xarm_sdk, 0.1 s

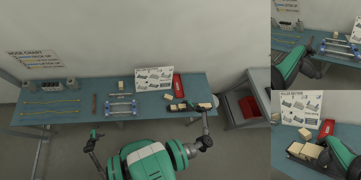R 402 -549 85, 10 60 -80, 99 -17 -1, 44, tips 15 15 124, 21 74 125, 4 74 125, -13 73 121, -27 72 109. L 352 307 191, 18 -58 -79, -95 -31 1, 76, tips 15 -1 125, 21 -92 126, 4 -93 125, -12 -93 122, -28 -94 107. Base. Camera 95 66 1511, 40 -11 -91, -26 -97 1
right.set_servo_cartesian([402.4, -548.9, 84.6, -179.6, -37.1, 80.1])
right.set_gripper_position(393)
right.move_thumb(14.9, 14.6, 124.4)
right.move_index(21.2, 74.1, 125.3)
right.move_middle(3.9, 73.9, 125.2)
right.move_ring(-12.7, 73.2, 121.4)
right.move_little(-27.2, 72.3, 109.1)
left.set_servo_cartesian([352.0, 306.9, 191.3, 179.6, -37.7, -71.7])
left.set_gripper_position(675)
left.move_thumb(15.2, -1.3, 124.7)
left.move_index(20.9, -92.4, 125.6)
left.move_middle(4.1, -92.8, 125.3)
left.move_ring(-12.4, -93.0, 121.6)
left.move_little(-28.1, -94.1, 107.5)
base.move(0.0, 0.0, 0.0)

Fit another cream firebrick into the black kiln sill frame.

right.set_servo_cartesian([403.2, -546.9, 83.3, -179.6, -37.1, 80.1])
right.set_gripper_position(263)
right.move_thumb(15.4, 41.4, 118.5)
right.move_index(20.9, 60.8, 122.8)
right.move_middle(4.1, 67.5, 123.4)
right.move_ring(-12.3, 69.0, 120.6)
right.move_little(-27.4, 71.3, 109.0)
left.set_servo_cartesian([351.8, 307.2, 191.3, 179.6, -37.8, -71.8])
left.set_gripper_position(676)
left.move_thumb(15.2, -1.7, 124.9)
left.move_index(20.9, -92.6, 125.5)
left.move_middle(4.0, -92.6, 125.3)
left.move_ring(-12.5, -92.6, 121.6)
left.move_little(-28.1, -94.0, 107.6)
